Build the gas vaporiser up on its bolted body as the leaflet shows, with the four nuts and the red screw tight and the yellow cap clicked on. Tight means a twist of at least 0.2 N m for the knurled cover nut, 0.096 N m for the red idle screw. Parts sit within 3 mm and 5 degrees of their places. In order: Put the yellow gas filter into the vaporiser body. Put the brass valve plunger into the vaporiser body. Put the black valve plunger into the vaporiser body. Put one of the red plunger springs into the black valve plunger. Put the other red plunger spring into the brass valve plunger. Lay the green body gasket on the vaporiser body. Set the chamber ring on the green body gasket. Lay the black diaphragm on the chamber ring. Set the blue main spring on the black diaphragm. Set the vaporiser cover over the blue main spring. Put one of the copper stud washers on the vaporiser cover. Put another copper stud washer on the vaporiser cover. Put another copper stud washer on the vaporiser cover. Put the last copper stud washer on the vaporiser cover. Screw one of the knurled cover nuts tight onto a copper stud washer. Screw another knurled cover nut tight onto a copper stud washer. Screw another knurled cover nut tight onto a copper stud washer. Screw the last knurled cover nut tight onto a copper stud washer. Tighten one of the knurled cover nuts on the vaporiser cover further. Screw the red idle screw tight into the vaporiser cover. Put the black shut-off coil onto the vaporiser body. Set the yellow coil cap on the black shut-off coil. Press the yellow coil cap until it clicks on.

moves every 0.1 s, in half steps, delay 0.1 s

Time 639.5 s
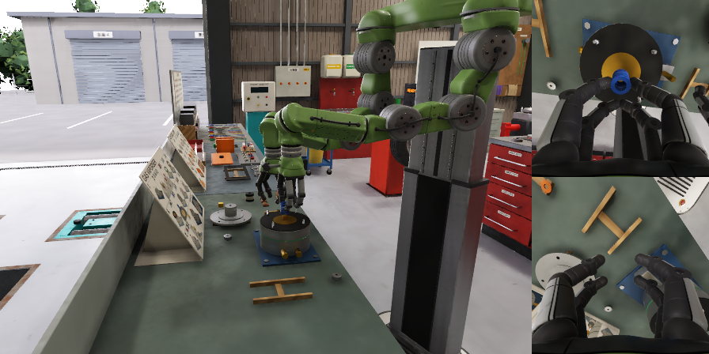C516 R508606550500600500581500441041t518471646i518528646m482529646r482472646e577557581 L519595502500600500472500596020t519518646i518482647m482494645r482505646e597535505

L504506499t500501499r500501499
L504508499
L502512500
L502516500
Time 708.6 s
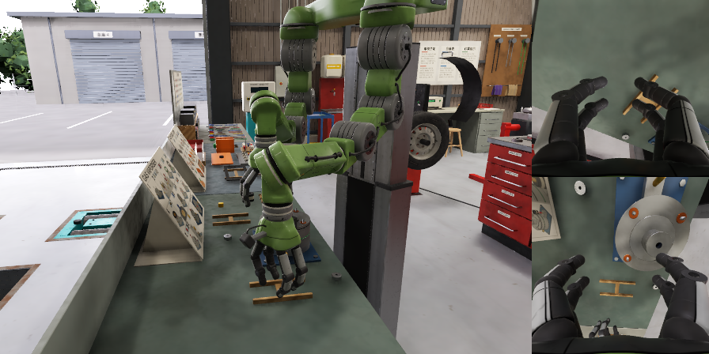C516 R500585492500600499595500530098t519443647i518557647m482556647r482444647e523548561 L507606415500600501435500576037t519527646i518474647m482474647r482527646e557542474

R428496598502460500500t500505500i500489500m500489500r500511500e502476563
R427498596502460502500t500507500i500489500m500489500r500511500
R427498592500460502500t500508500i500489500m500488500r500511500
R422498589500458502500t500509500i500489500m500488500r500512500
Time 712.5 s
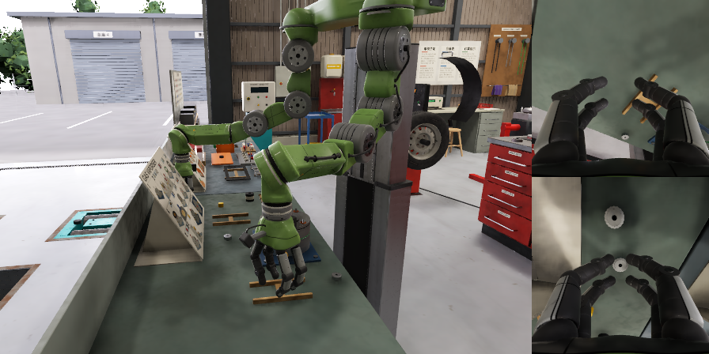C516 R417621600500600500462500593015t519484646i518516647m482515646r482484647e493546593 L507606415500600500435500576037t519527646i518474647m482474647r482527646e557543474

R502524500
R502528500
R500520500
hold
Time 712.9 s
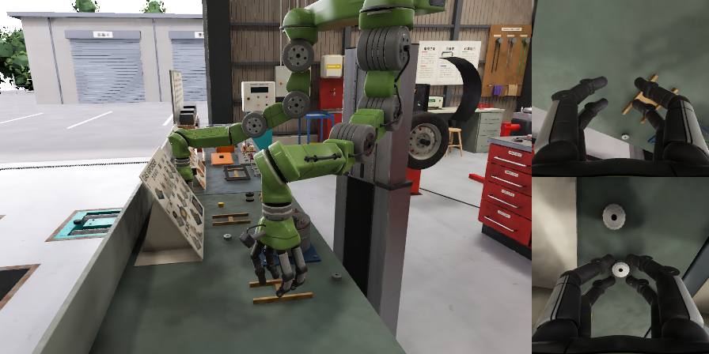C516 R417626600500600500462500593015t519484646i518516647m482515646r482484647e492547593 L507606415500600500435500576037t519527646i518474647m482474647r482527646e557543474

R502502500
hold
hold
Rt500504500i500495500m500495500r500505500
hold
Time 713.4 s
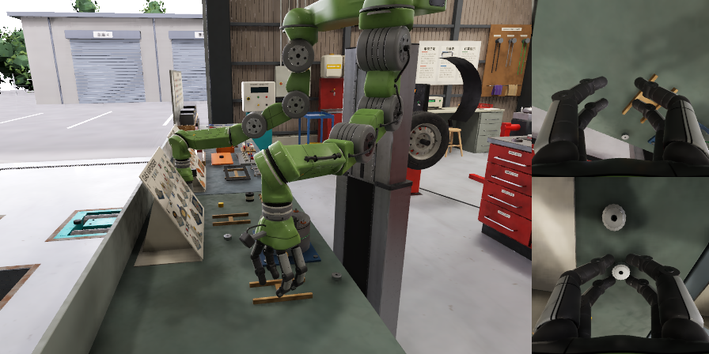C516 R417627600500600500462500593015t519485646i518516647m482515646r482485647e492547593 L507606415500600500435500576037t519527646i518474647m482474647r482527646e557543474

Rt500504500i500495500m500495500r500505500
Rt500504500i500495500m500495500r500505500
Rt500504500i500495500m500495500r500505500
Rt500504500i500494500m500495500r500505500
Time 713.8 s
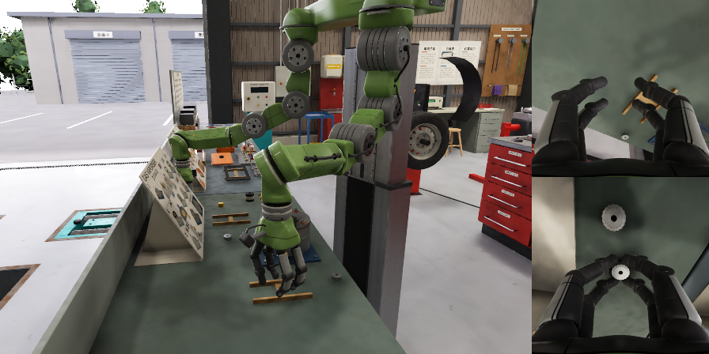C516 R417627600500600500462500593003t519490646i518509647m482509647r482491647e492547593 L507606415500600500435500576037t519527646i518474647m482474647r482527646e557543474

Rt500504500m500495500r500505500
Rt500501499i500497498m500497498r500504498
Rt500504498i500492496m500492496r500508496
Rt500508496i500487494m500488494r500513494
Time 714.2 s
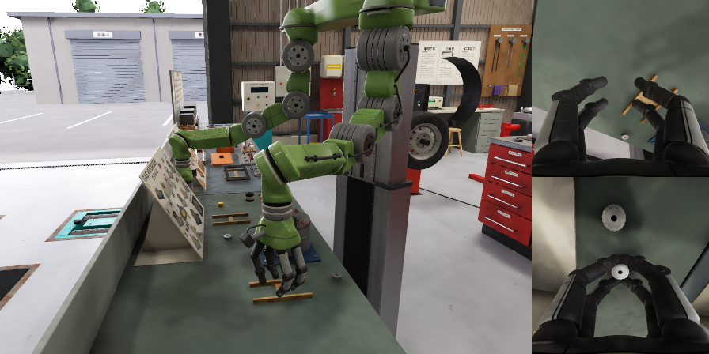C516 R417627600500600500462500593000t519492646i518507647m482507647r482493647e492547593 L507606415500600500435500576037t519527646i518474647m482474647r482527646e557543474

R502484502t500508497i500488495
R502458502
R502428500
R502402500
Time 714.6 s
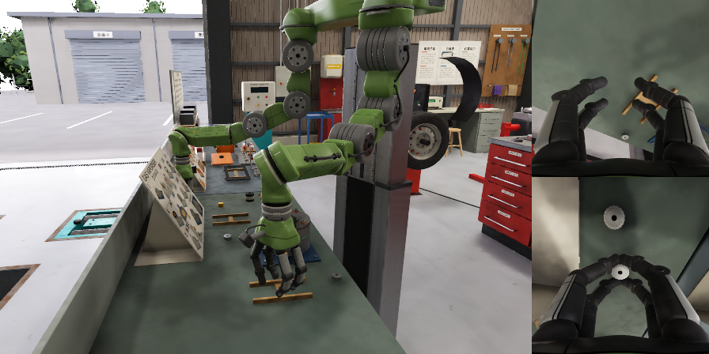C516 R417622600500600500462500593000t519494646i518505647m482506646r482494647e493546593 L507606415500600500435500576037t519527646i518474647m482474647r482527646e557543474

R502388500
R502384500500498498500
R505386495500504498500
R510386488500518498500
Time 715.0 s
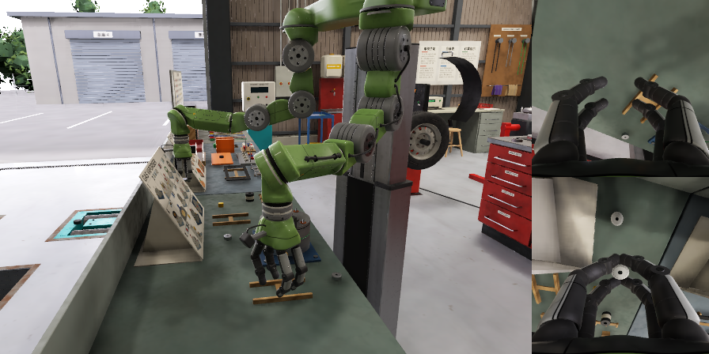C516 R417600600499600500462500592000t519494646i518505647m482506646r482494647e495540593 L507606415500600500435500576037t519527646i518474647m482474647r482527646e557543474

R528412468500520498500
R549450441
R568484419500496498500
R574500410500486498500
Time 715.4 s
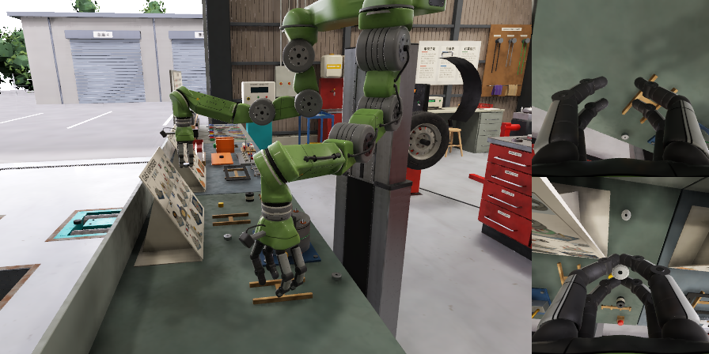C516 R424585592499600500471500596000t519494646i518505647m482506646r482494647e499534590 L507606415501600500435500576037t519527646i518474647m482474647r482527646e557543474

R573506406500478498500
R568508403499474496500e547516480
R560508400500470498500e535518483 Le498494498
R551510398500464498500
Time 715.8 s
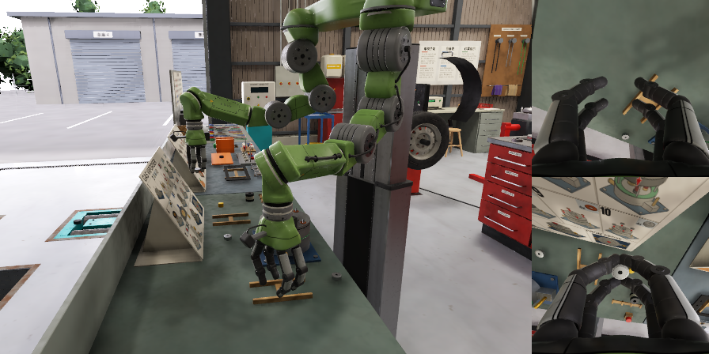C516 R438586572499600500456499590000t519494646i518505647m482506646r482494647e512537586 L507606415500600500435500576037t519527646i518474647m482474647r482527646e557543474

R546508395500462498500
R546508395500462498500
R551506396498462498500
R557506399498460498500
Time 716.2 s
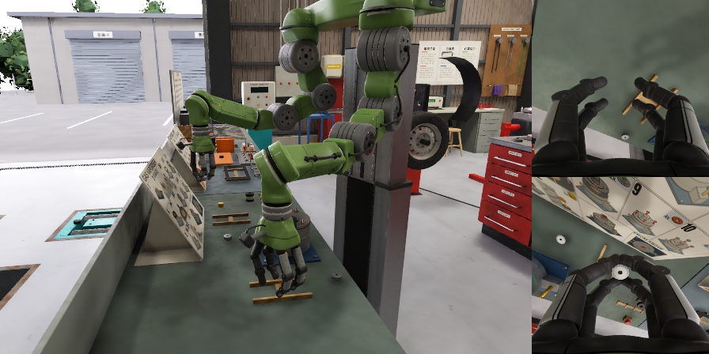C516 R447587551500600501434499575000t519494646i518505647m482506646r482494647e516539582 L507606415500600500435500576037t519527646i518474647m482474647r482527646e557543474

R567506405498460498500
R577506415498462498500
R587506426498462498500
R598506438498462498500
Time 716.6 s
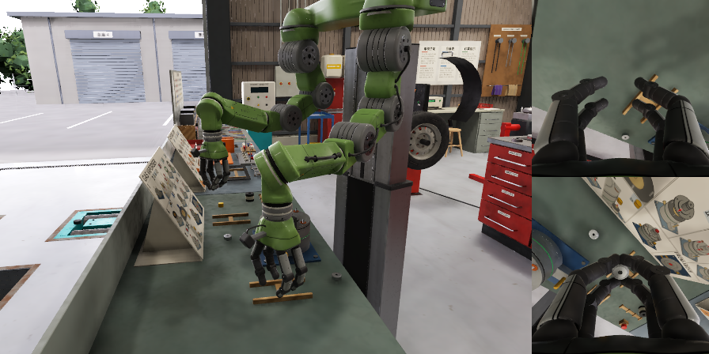C516 R461589532500600501416499555000t519494646i518505647m482506646r482494647e519539580 L507606415500600500435500576037t519527646i518474647m482474647r482527646e557543474

R600506441498462498500
R598506440498460498500
R590508431500460498500
R580508421500460498500
